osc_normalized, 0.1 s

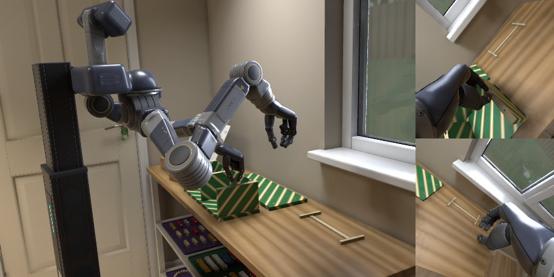R 404 -450 1092, 0 1 -100, 99 -17 0, 14, tips 15 32 125, 23 61 126, 6 61 126, -10 40 66, -22 39 60. L 439 -175 913, 3 -1 -100, -86 50 -3, 0, tips 15 -36 124, 16 -58 125, 7 -45 63, -10 -43 56, -22 -42 51. Base. Camera -341 -1223 1330, 53 83 -20, 83 -55 -6

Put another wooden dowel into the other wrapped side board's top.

[0.000, 0.000, 0.000, 0.000, 0.000, 0.000, 0.70, 0.000, 0.000, 0.000, 0.000, 0.000, 0.000, 0.000, 0.000, 0.000, 0.000, 0.000, 0.000, 0.000, 0.000, 0.000, 0.000, 0.000, 0.000, 0.000, 0.000, 0.000, 0.88, 0.000, 0.008, 0.000, 0.000, 0.000, 0.000, 0.000, 0.000, 0.000, 0.000, 0.000, 0.000, 0.000, 0.000, 0.000, 0.000, 0.000, 0.000]
